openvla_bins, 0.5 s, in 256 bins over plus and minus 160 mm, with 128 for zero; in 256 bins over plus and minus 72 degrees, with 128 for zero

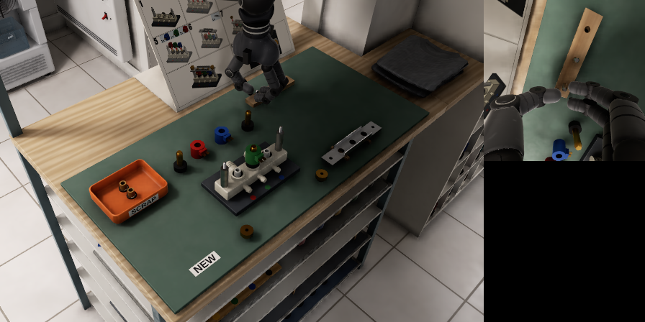R 33 -164 1198, 1 68 73, 87 35 -34, 10, tips 0 -17 158, 15 16 160, -15 16 160. Base. Camera 785, 4 -69 -72

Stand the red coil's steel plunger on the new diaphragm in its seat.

128 133 133 128 128 128 17 128 128 128 128 128 128 128 128 128 128 128 128
